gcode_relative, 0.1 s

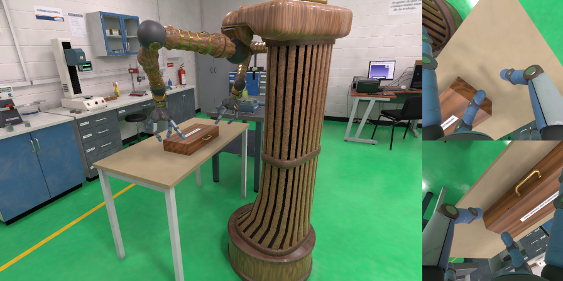R 449 13 170, 39 16 -91, 84 36 42, 60, tips 0 -40 179, 146 0 157, 0 40 179, -146 0 157. L 393 538 181, 0 0 -100, -39 92 0, 49, tips 0 34 179, 143 0 160, 0 -34 179, -146 0 157. Base. Camera -815 1125 641, 74 -57 -35, -62 -78 -4

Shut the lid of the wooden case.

M2
